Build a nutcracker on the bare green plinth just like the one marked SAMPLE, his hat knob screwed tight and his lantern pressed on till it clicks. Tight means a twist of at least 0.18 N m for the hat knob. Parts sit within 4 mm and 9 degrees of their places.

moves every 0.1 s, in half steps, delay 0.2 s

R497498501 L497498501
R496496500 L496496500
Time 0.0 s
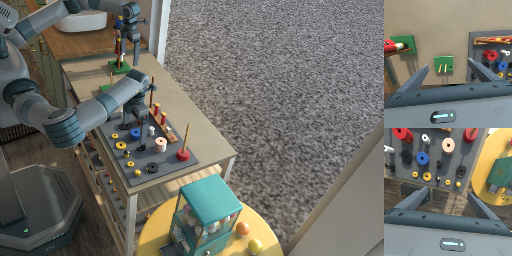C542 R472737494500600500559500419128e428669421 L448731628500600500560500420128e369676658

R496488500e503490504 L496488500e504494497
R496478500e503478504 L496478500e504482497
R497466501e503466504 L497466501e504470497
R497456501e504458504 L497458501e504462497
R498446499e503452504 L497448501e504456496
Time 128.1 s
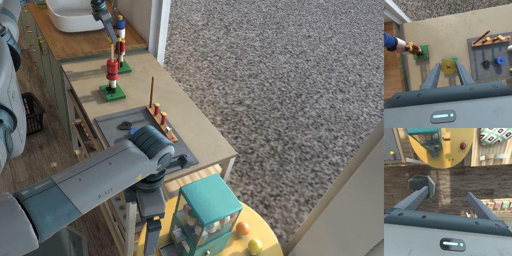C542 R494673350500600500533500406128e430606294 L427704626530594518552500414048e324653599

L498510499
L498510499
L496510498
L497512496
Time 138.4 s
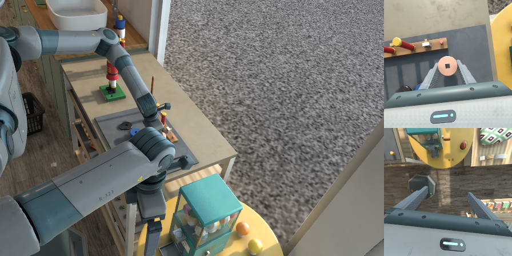C542 R494674350500600500533500406128e430606293 L501774527529594518551500414055e427678570

L442414581
L442414581
L442414581
L439416581e413448553
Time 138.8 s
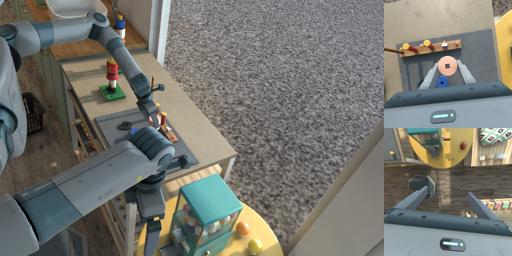C542 R494674350500600500533500406128e430606293 L491758541530594518551500414055e415667583

L437420582e409450548
L436422584e403452546
L433424585e401458538
L433426585
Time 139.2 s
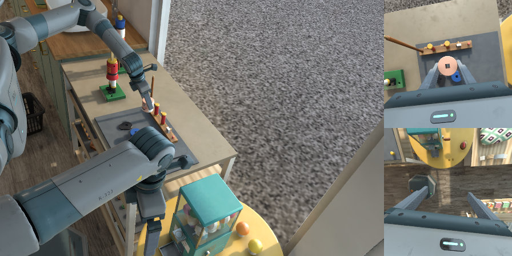C542 R494674350500600500533500406128e430606293 L481743556530594518551500414055e398658593

L433428585
L432430587
L430432586
L430430586
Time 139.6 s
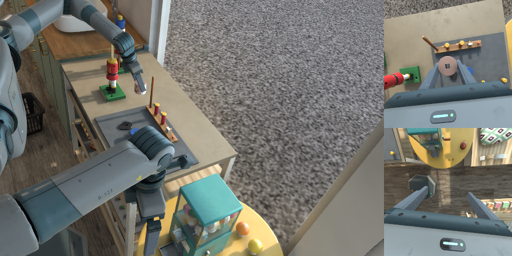C542 R494674350500600500533500406128e430606293 L469730571529594518551500414055e378651600

L430430586
L430430586e403486503
L430432586
L430432586
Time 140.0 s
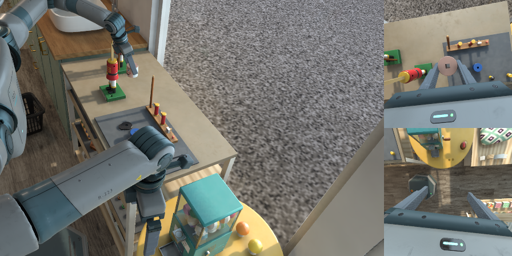C542 R494674350500600500533500406128e430606294 L456718587530594517551500414055e358649603

L430432586
L429434588
L429438588
L428444587
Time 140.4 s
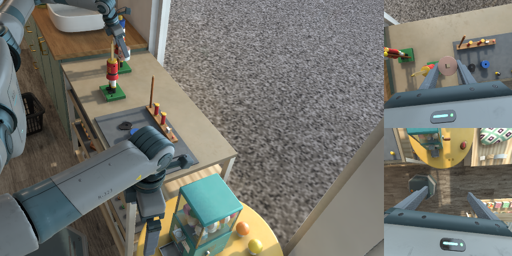C542 R494674350500600500533500406128e430606294 L445707601530594517551500414055e341648602

L431450584
L438466574
L450482560
L468502538
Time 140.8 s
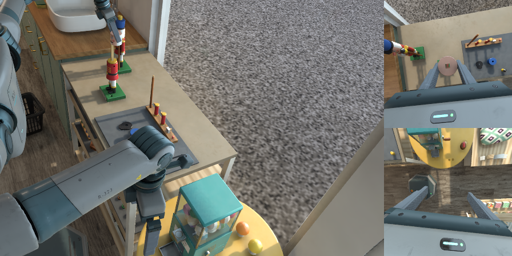C542 R494673350500600500533500406128e430606294 L431696619530594517551500414055e330651600

L485516517
L494514504
hold
hold
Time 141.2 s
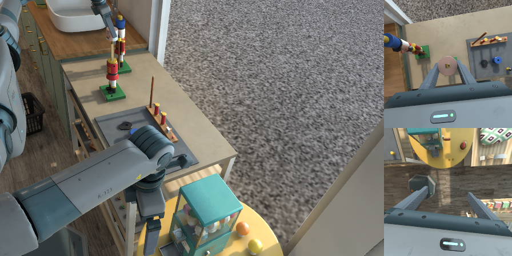C542 R494673350500600500533500406128e430606294 L426697625529594518551500414055e325652599

hold
L498498499
hold
L499502497
L497504496
L497508496
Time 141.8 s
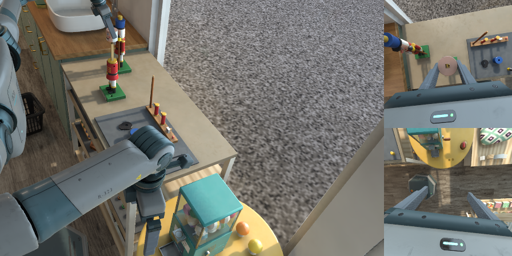C542 R494673350500600500533500406128e430606294 L426697625529594518552500414055e324652599

L497510496
L497510496
L496510498
L498510499
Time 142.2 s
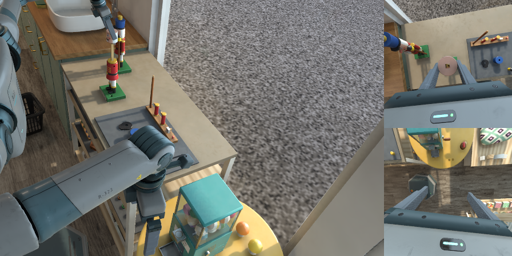C542 R494673350500600500533500406128e430606294 L426699625529594518551500414055e324653599

L498510499
L498512499
L496512498
L497510496
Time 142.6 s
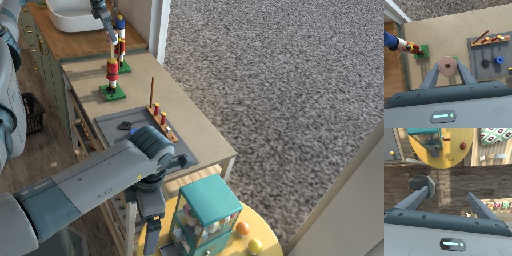C542 R494673350500600500533500406128e430606294 L426702625529594518551500414055e324653599

L499506497
hold
hold
hold
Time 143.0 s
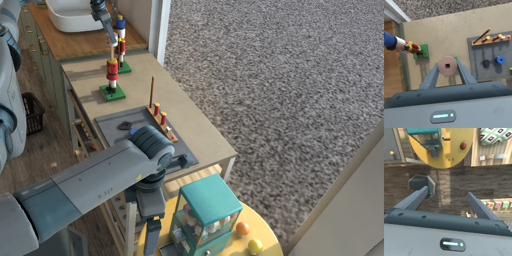C542 R494673350500600500533500406128e430606294 L426704625529594518552500414055e323653598

hold
hold
L497496496
hold
L497496496
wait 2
L499504497
L499514497
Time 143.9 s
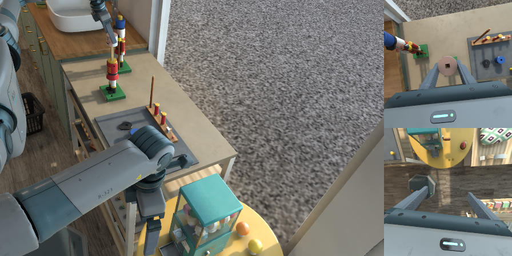C542 R494673350500600500533500406128e430606294 L426704625529594518552500414055e323653598

L499534497
L496552498
L496568498
L496576498
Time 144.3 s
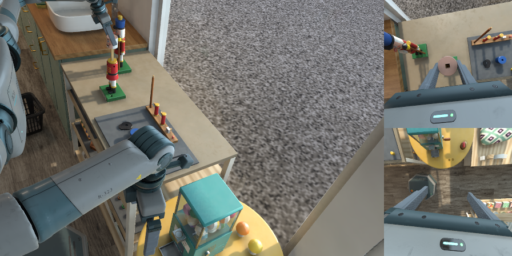C542 R494673350500600500533500406128e430606294 L426708625529594518552500414055e323653598

L499576497
L498568499
L498548499
L496530498
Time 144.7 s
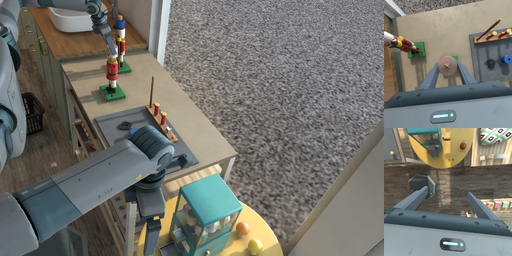C542 R494673350500600500533500406128e430606294 L426721625529594518551500414055e323654598

L497512496
hold
hold
hold
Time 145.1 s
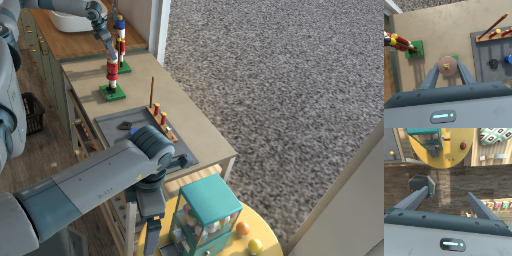C542 R494673350500600500533500406128e430606294 L426728625529594518552500414055e323655598

L498500499500500500521
hold
hold
hold
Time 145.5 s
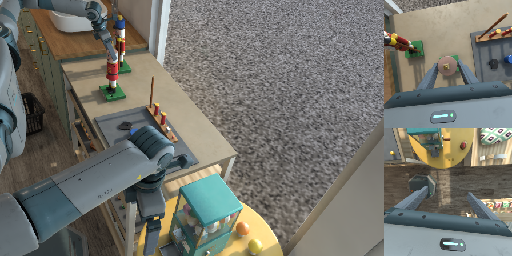C542 R494674350500600500533500406128e430606294 L426728625529594518552500414076e323655598

L496496498
L495488497
L490478493
L479472483
L465476471
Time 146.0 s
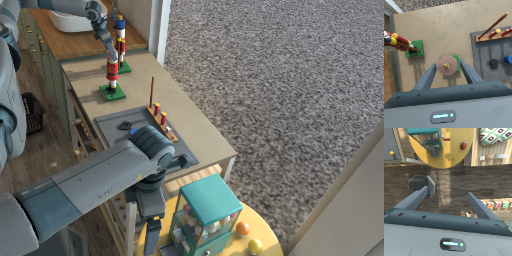C542 R494674350500600500533500406128e430606294 L426727625529594518552500414076e323655598

Re500498500 L454506462e456514485
L453540450
L461570438
L473586428498500499503
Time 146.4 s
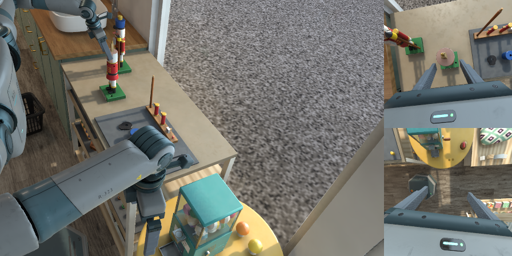C542 R494673350500600500533500406128e430606294 L420726620529594518552501414076e317656596

L481592421
L487590418
L495588412
L504586411
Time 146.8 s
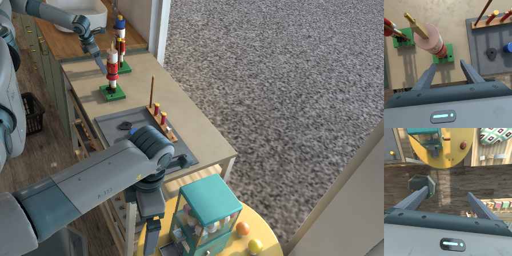C542 R494674350500600500533500406128e430605294 L415741607530594518552500414079e313657595

L521580412
L538574414
L560562416
L571554419
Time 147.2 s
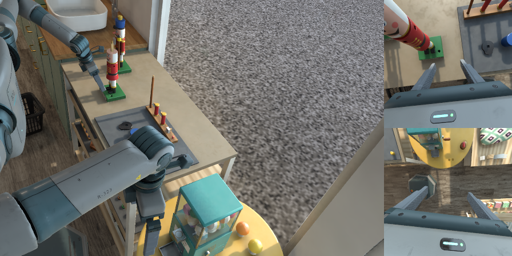C542 R494673350500600500533500406128e430605294 L417757591530594518552500414079e321657597

L583544423
L590538427
L594534428500500500500
L594534428e647528488
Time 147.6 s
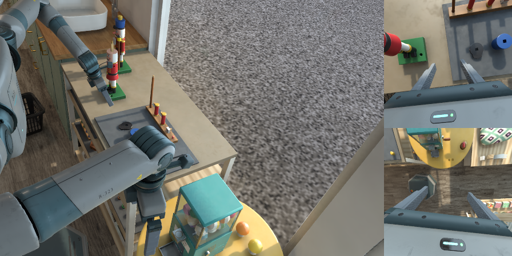C542 R494674350500600500533500406128e430605294 L431767577529594518552500414079e344661602

L590534431e637528481
L586534436e627528474
L570540445
L552544459
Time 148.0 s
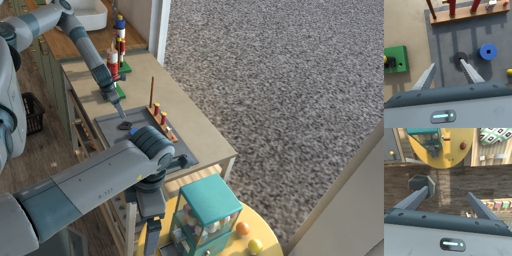C542 R494674350500600500533500406128e430605294 L448774564529594518552500414079e371666601

L527542478
L512532490
L501518498
hold
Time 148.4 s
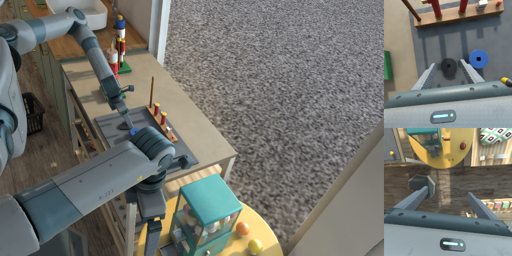C542 R494674350500600500533500406128e430606294 L457782558529594518552501415079e386672596

hold
hold
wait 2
L497500501
L496500503
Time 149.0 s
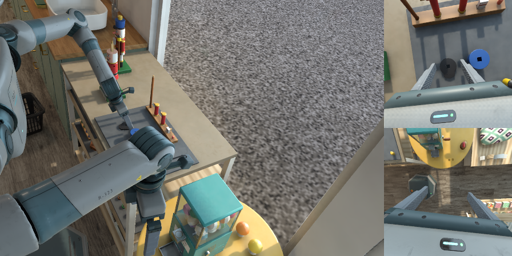C542 R494674350500600500533500406128e430606294 L458783557529594518552500414079e387674596

hold
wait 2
L498506499
L498514499
L498518499
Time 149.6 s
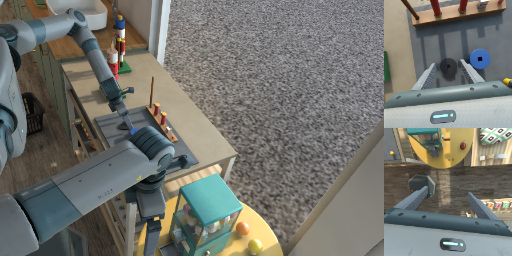C542 R494674350500600500533500406128e430606294 L458783558529594518552500414079e387674596

L499518502
L497512501
hold
L498500499
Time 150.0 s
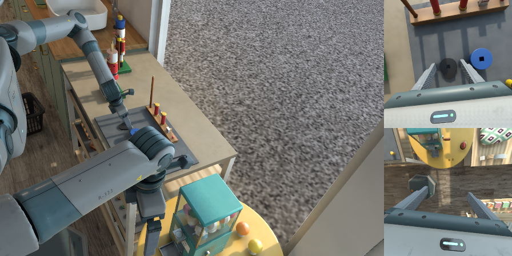C542 R494674350500600500533500406128e430606294 L458786558529594518552500414079e387676595

L498498499500500500460
L498498499500500500460
L498498499500500500460
L498498499500500500490
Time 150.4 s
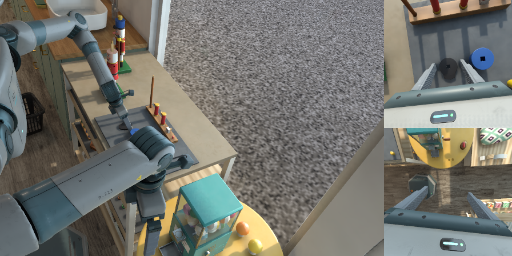C542 R494674350500600500533500406128e430606294 L458787558529594518552500414065e387676595

L497498501500500500490
L497498501500500500490
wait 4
L498488499
L496476503
L489454513e486468511
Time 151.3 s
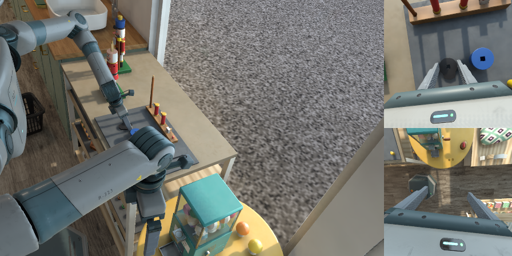C542 R494674350500600500533500406128e430606294 L458787558529594518552500414057e387676595

L480436526e469454518
L471418546
L462408559
L455404567
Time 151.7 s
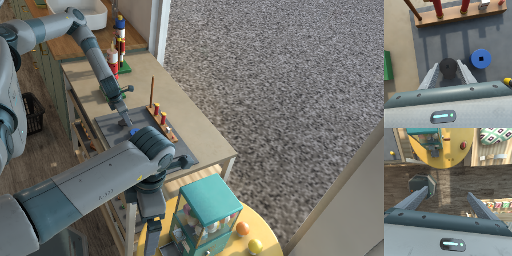C542 R494674350500600500533500406128e430606294 L457782559529594518552500414057e384671597

L454402569
L457400568
L462398568e403454510
L465396565e411460505
